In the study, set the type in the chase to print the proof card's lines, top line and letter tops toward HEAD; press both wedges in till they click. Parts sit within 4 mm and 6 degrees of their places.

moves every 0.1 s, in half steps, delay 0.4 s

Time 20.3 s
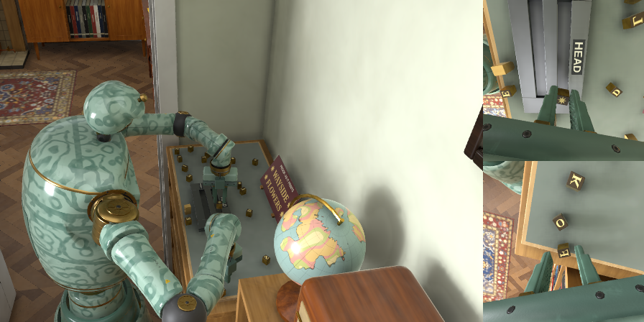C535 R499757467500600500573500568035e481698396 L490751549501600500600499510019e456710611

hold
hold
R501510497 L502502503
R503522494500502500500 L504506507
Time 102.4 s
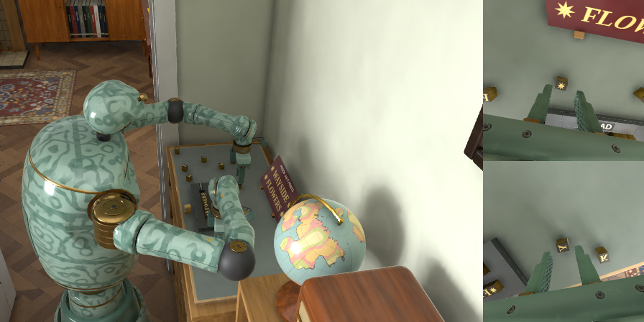C535 R497757507500600500505500400035e507696434 L512755591499600500511500401035e448706623

L499510498
L499522498
L502530499499502498500
L502528499
L499522498
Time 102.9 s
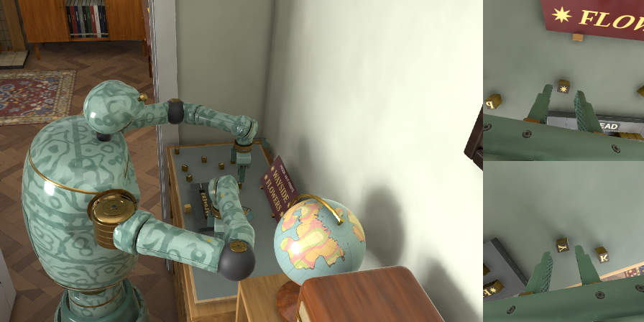C535 R497757506500600500505500400035e507696434 L512756591500600500509500400035e448706623

L499512498500500500473
hold
hold
hold
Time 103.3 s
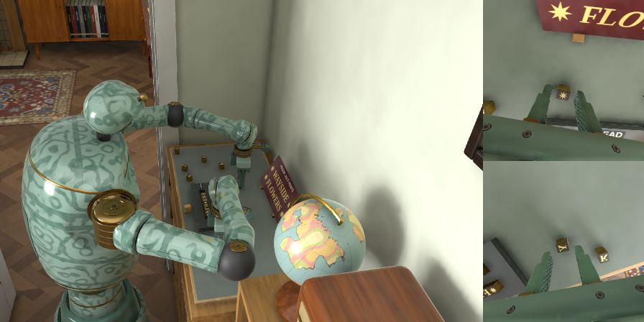C535 R497757507500600500505500400035e507696434 L512762591500600500508500400035e447710622

L498496501
L498478501
L497458499502498499500
L493448495502490499500
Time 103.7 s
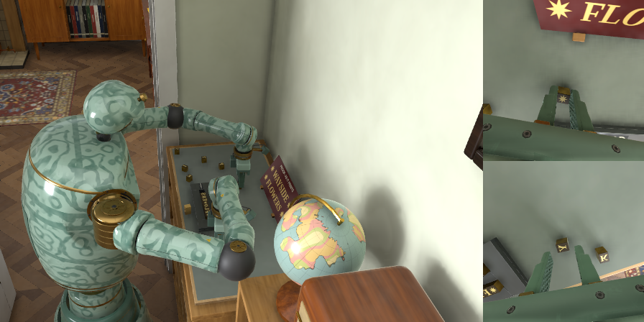C535 R497757507500600500505500400035e507696434 L512763591500600500508500400019e447710622

L484454493500478500500
L470468488498458501500
L454482480499438503500
L441492474499422503500
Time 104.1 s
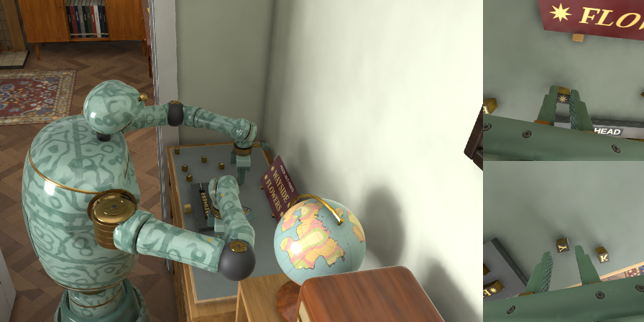C535 R497757506500600500505500400035e507696434 L511756591500600501511500401019e447706623

L437496472501412502500
L435498471501408502500
L434500469498408501500
L432500470498408501500
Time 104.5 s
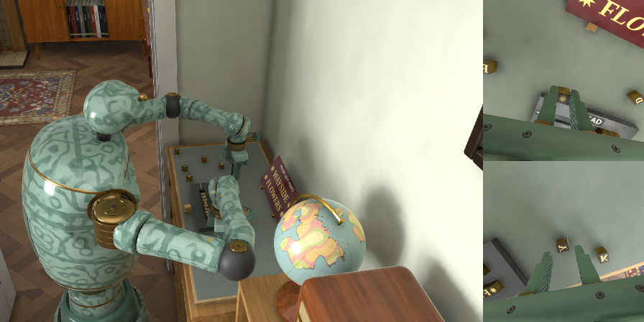C535 R497757507500600500505500400035e507696434 L503751587500600500550500413019e444700628

L432500470499408503500
L440500472499416503500
L446502476499426503500
L462504483500446500500
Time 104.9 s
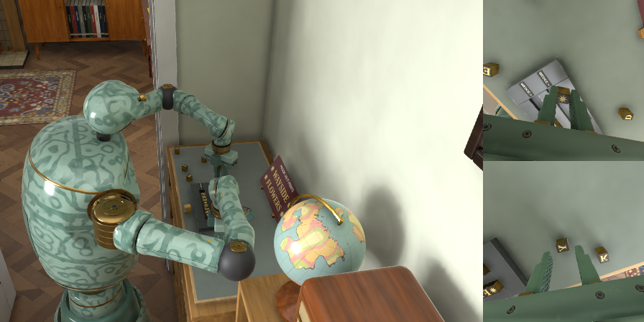C535 R497757507500600500505500400035e507696434 L489752581501600500593499463019e439694633

L475504489500466500500
L487502494500484500500
hold
hold
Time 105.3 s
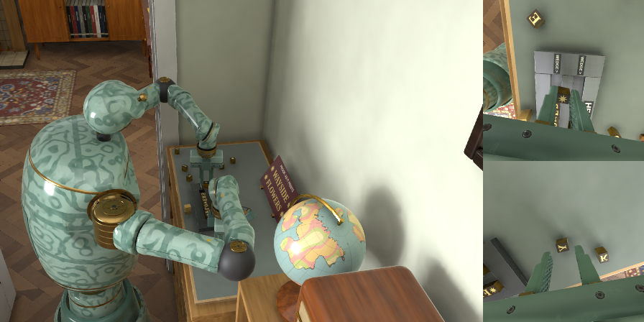C535 R497757506500600500505500400035e507696434 L479752576500600500599500515019e437689634

hold
R496512500500498500500 L500510500
R494524501 L498520501
R496530500500498500500 L498526501
R498528501 L498522501
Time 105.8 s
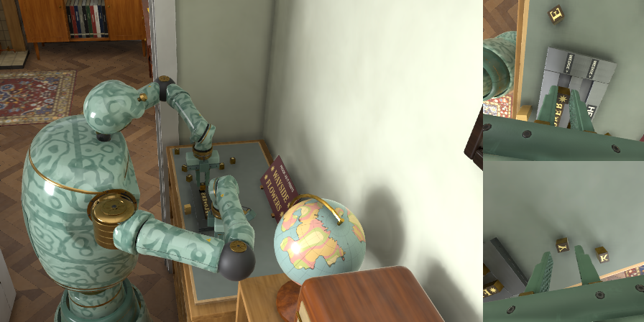C535 R497757507500600500505500400035e507696434 L477753575500600500598500522019e437689634

R497522499 L500520500
R499512498500500500473 L499516498
R500504500 L500512496
L500506496
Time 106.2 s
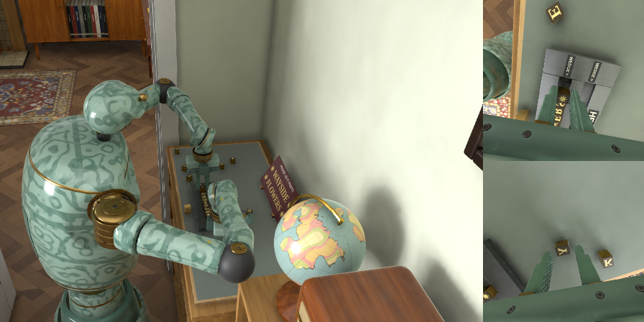C535 R497762507500600500506500400035e507699435 L477757576500600500598500522019e437692634

hold
L499500498
hold
hold
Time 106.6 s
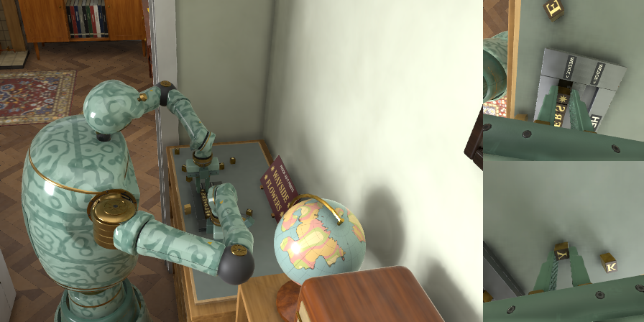C535 R497764507500600500506500400019e507700435 L477760575500600500598500522019e437694634

L499500498498500501510
hold
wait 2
R498498501 L500496500
R498480501 L498480501
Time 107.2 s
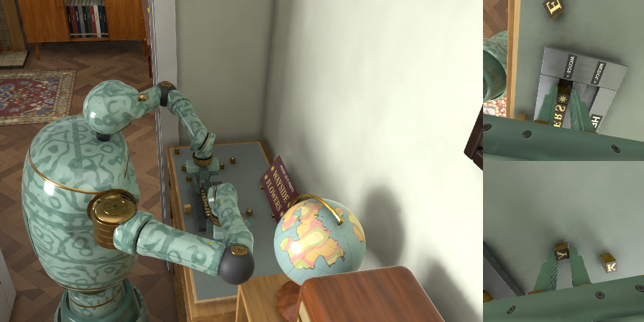C535 R497764507500600500506500400019e507700435 L477760575500600500598500522029e438694634

R499458503 L499464503500498500500
R497448511500510500500 L494464510500490500500
R495454528500522500500 L490474519500476500506
R494468557500544500500 L481486539501452502500
R493482583500564500500 L475496556501430502500
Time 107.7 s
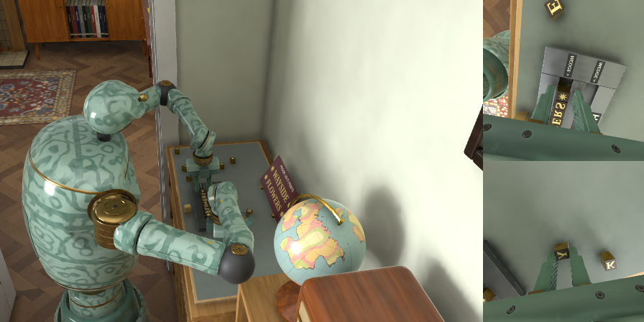C535 R497760507500600500506500400019e507698435 L478757575500600500597500523029e437692634

R490494603500582500500 L467500570500412500500
R487498614500590500500 L462500578500402500500
R488500618500592500500 L461498580500398500500
R488498618502592499500 L464498581501398502500
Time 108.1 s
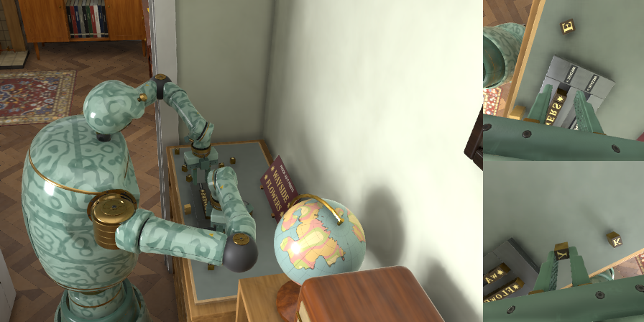C535 R495753518500600500476500403019e509697446 L474753582500600500585500553035e430687638

R489500608502586499500 L463500579501398502500
R490500594502576499500 L463498579501398502500
R493504567502554499500 L463498579500400500500
R497504543501534497500 L463498579500398500500
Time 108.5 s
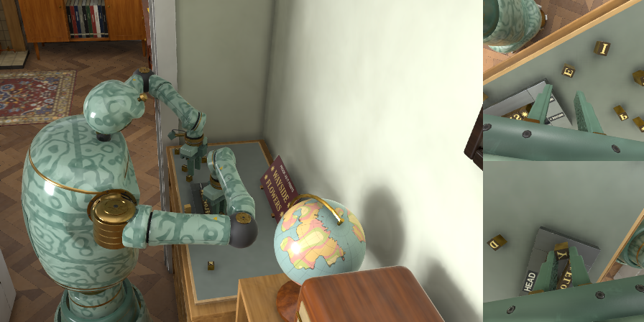C535 R493753542500600499421499438019e508703471 L466753599500600500528500596035e412686646

R499504519500516500500 L463500579501398502500
R500502504500506500500 L463500579501396502500
L464498581503398501500
L463498579503400501500
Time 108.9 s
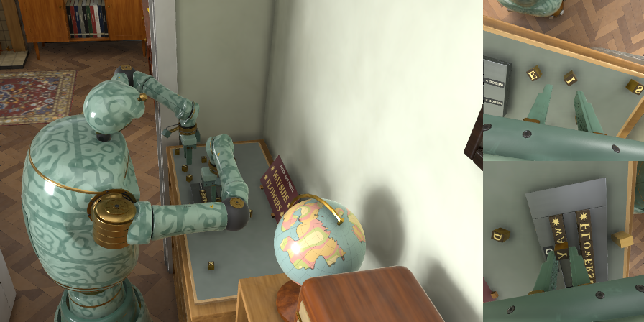C535 R491753558500600499403500475019e504705486 L458753616501600499456501590035e395687649

L466504573500408500500
L470510564500418500500
L478510545501442502500
L487508529501464502500
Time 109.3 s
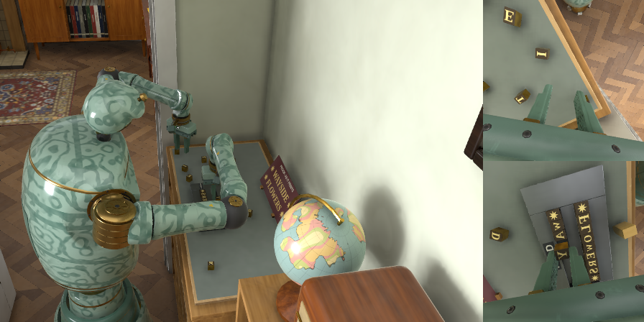C535 R491754558500600499402500478019e503706486 L450753633500600500406500535035e380690648

L494504513502484499500
L498500504502494499500
hold
hold
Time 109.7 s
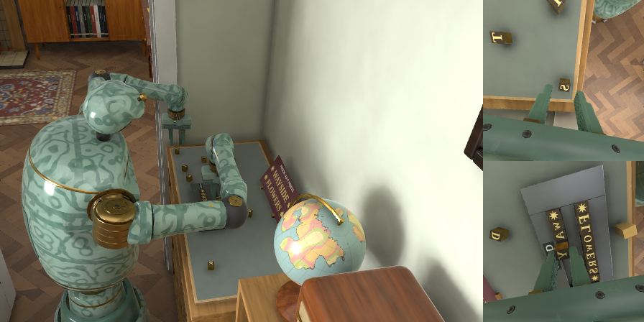C535 R491754558500600499402500478019e504706486 L446755643500600499400500490035e374692647

hold
hold
R498500501500498500500 L499510498
R499504503500496500500 L501522497
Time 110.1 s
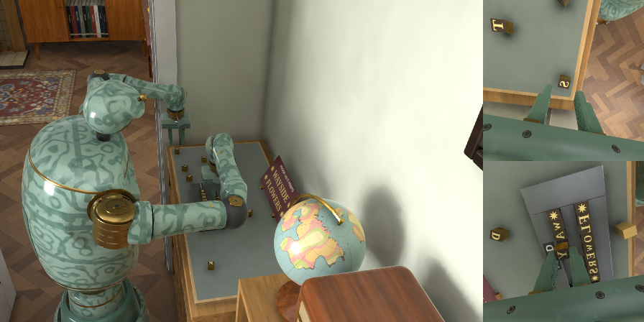C535 R491754558500600499402500478019e504706486 L445755644500600500401500488035e374693647

R498512501 L499528498500498500500
R499518498 L499528498
R499520498 L499522498
R500520500 L499512498500500500473
R500518500 L500504500
